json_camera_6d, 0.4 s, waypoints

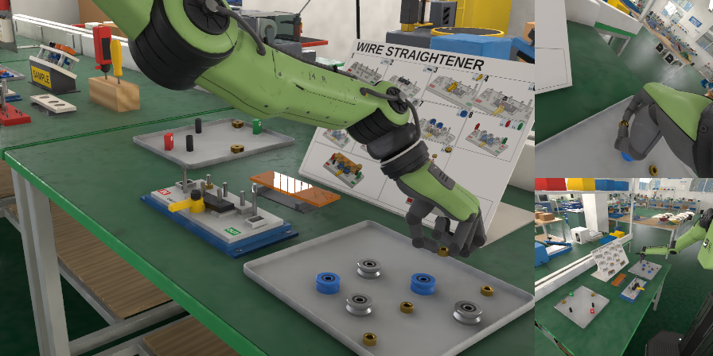R 241 109 808, 0 94 35, 91 15 -39, 4, tips 18 33 106, 19 59 109, 7 45 63, -10 42 56. Base. Camera 423, 1 -94 -35
{"arm": {"position": [0.241, 0.109, 0.808], "rotation": [0.417, -0.315, 0.852, 0.909, 0.147, -0.390], "gripper": 0.004, "thumb": [0.018, 0.033, 0.106], "index": [0.019, 0.059, 0.109], "middle": [0.007, 0.045, 0.063], "ring": [-0.010, 0.042, 0.056]}, "base": [0.000, 0.000, 0.000]}

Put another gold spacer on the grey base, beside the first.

{"arm": {"position": [0.242, 0.068, 0.792], "rotation": [0.416, -0.317, 0.852, 0.909, 0.152, -0.387], "gripper": 0.000, "thumb": [0.018, 0.039, 0.103], "index": [0.020, 0.050, 0.104], "middle": [0.007, 0.045, 0.062], "ring": [-0.010, 0.044, 0.055]}, "base": [0.000, 0.000, 0.000]}
